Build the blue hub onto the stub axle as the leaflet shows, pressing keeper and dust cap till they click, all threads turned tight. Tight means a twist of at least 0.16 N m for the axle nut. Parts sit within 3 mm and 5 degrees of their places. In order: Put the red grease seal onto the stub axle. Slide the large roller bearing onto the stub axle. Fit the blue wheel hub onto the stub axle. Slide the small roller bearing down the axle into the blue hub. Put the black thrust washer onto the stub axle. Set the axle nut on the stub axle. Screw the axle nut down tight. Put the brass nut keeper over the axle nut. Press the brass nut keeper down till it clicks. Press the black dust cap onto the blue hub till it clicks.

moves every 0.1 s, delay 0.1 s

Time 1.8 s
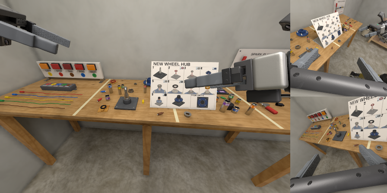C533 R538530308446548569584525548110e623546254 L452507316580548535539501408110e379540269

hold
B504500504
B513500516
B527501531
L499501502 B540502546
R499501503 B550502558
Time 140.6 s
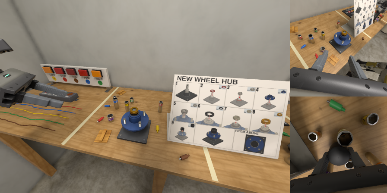C533 R654596300500600501594500465054e631537232 L438545314571561535545500411058e373541234

R500468500
R500465499
R498462499
R494463497500499500500
R482471489500496500500
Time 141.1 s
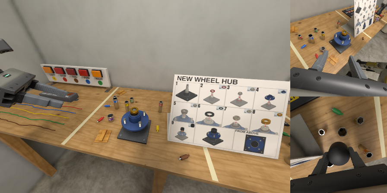C533 R654577300501600501594500465054e631534232 L438545314571561535545500411058e373541234

R469481480500494500500
R461489475500492501500
R458493474499492501500
R457496474499491501500
R455497474500491501500
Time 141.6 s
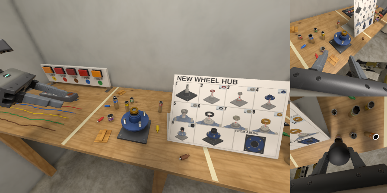C533 R636569289501600501597499477054e632534221 L438545314571561535545500411058e373541234

R452496478500490501500
R449496483499488501500
R446496490499487501500
R444497496499487501500
R443497502500486501500
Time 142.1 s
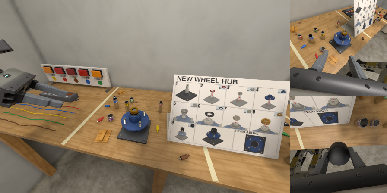C533 R610567280501600501600499498054e631535214 L438545314571561535545500411058e373541234

R443497507500485501500e500489534 Le499500500
R444497513500485501500e498486542
R445496516500486501500e494483548
R446497517499486501500
R446497518500485500500
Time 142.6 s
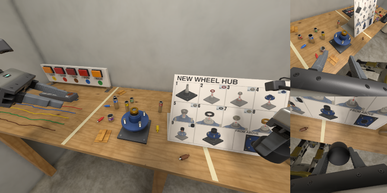C533 R578564286500600501596500527054e629527238 L438545314570561535545500411058e373541234

R446497519500485501500
R446497519500486501500
R447497520500486501500e469487551
R448498520500486500500e466487547
R450498521501486500500e463488542
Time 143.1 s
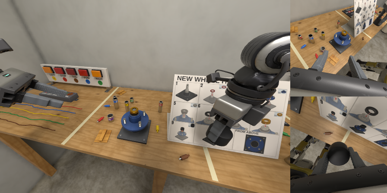C533 R552563295500600500587500549054e618522262 L438545314570561535545500411058e373541234

R451499523501486501500
R453500524500486501500
R454501524500487500500
R456502524501488500500
R458502525501488501500
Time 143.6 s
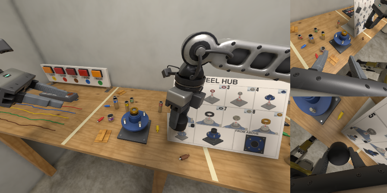C533 R527563308500600500572500569054e596518282 L438545314570561535545500411058e373541234

R461502525500488501500
R463502526500489500500
R464503525501489500500
R466503524501489500500
R468503524501490500500
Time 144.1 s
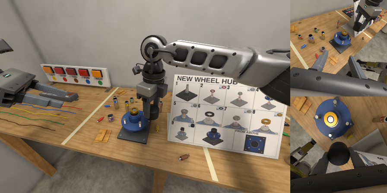C533 R506564321500600500556500583054e574519292 L438545314570561535545500411058e373541234

R470502523500491501500
R474502519500492501500
R480502515501494500500
R489501509501497500500
hold
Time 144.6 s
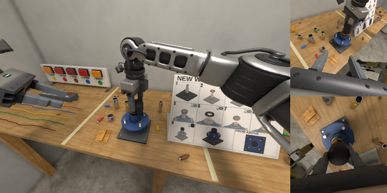C533 R492566331500600500543500590054e555520294 L438545314571561535545500411058e373541234

hold
hold
R497504502
R493507503
R494510503
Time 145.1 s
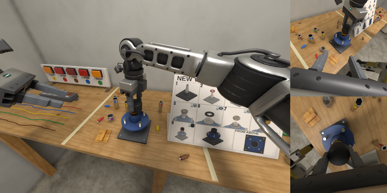C533 R491567331499600500543500590054e553521294 L438545314571561535545500411058e373541234

R497511501
R500511500
R500510500
R500506500
hold
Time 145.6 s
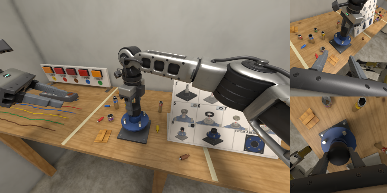C533 R490572332499600500543500590054e552524295 L438545314571561535545500411058e373541234

R500500500
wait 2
R500501500
R500503500
R500504501
R500504501
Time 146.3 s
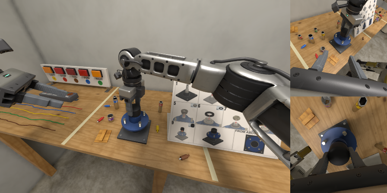C533 R490573332499600500543500590054e552524295 L438545314571561535545500411058e373541234

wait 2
R500500500
hold
R500501500
R500504500
R500508500
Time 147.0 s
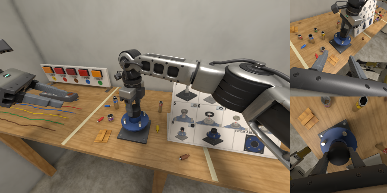C533 R490574332499600500543500590054e552525295 L438545314571561535545500411058e373541234

R500510500
R500514500
R500518500
R500521500
R500522500
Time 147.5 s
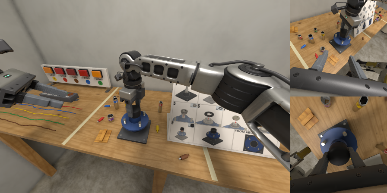C532 R490575333499600501544500590054e552525296 L437545314571561536545500411058e373542235

hold
hold
R500517500
R500513500
R500509500
R500505501
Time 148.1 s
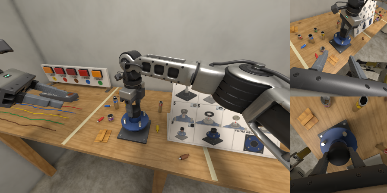C532 R490575332499600501544500590054e552525296 L437545314571561535545500411058e373541234

R499502501
R499498501
hold
R500498500
hold
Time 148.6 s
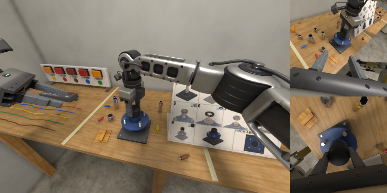C533 R490574332499600500543500590054e552525295 L437545314571561535545500411058e373541234

hold
hold
R500499500500500500518
R500500500
R500500500
hold
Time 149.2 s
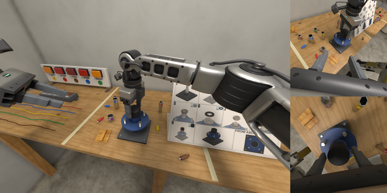C533 R490574332499600501543500590072e552525295 L438545314571561535545500411058e373541234

hold
hold
R500488500
R500474499
R500462496501501502500
R500458491502502504500
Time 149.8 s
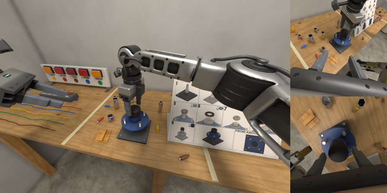C533 R490567332499600501544500590072e552520294 L438545314571561535545500411058e373541234

R502460482505504509500
R503465472507506513500
R504476468508508515500
R503489468508508515500
R503501469509507514500
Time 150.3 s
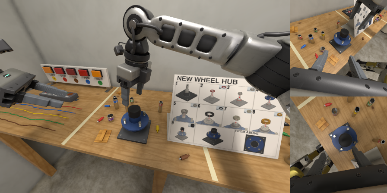C533 R491550321482598511551499586072e567514292 L437545314571561535545500411058e373541234

R503508470509507514500
R503511475507506511500
R502510482504504508500
R501506491
R500503497500500501500
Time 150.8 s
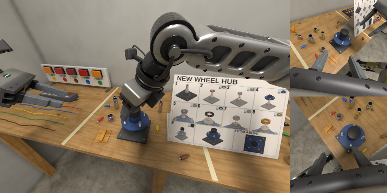C533 R492553308464589528561500579072e583517289 L437545314571561535545500411058e373541234

R500501500
hold
hold
hold
hold
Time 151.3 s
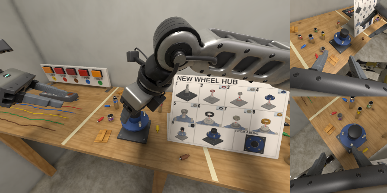C533 R492554307463588528561500579072e584518289 L438545314571561535545500411058e373541234

hold
hold
hold
hold
hold
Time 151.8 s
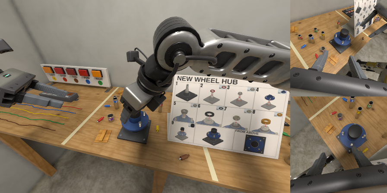C533 R492554307463589528561500579072e584518289 L438545314571561535545500411058e373541234

done
